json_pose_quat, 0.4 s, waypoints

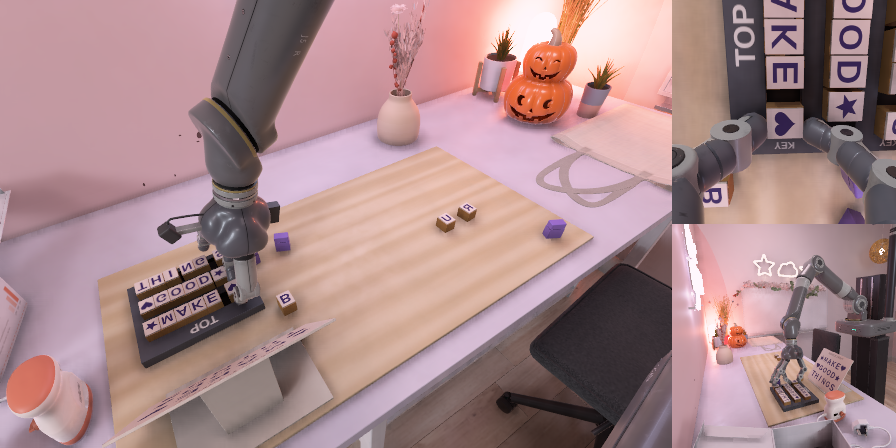R 622 128 51, 8 20 -98, 98 -18 5, 24, tips 0 -24 176, 30 108 169, 0 23 178, -30 108 169. Base. Camera 208 214 510, 61 -44 -66, -62 -78 -5
{"arm": {"position": [0.622, 0.128, 0.051], "rotation": [0.051, -0.761, -0.640, -0.096], "gripper": 0.024, "thumb": [0.000, -0.024, 0.176], "index": [0.030, 0.108, 0.169], "middle": [0.000, 0.023, 0.178], "ring": [-0.030, 0.108, 0.169]}, "base": [0.000, 0.000, 0.000]}

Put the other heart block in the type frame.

{"arm": {"position": [0.622, 0.129, 0.051], "gripper": 0.027, "thumb": [0.000, -0.026, 0.176], "index": [0.030, 0.108, 0.168], "middle": [0.000, 0.026, 0.179], "ring": [-0.030, 0.109, 0.169]}}
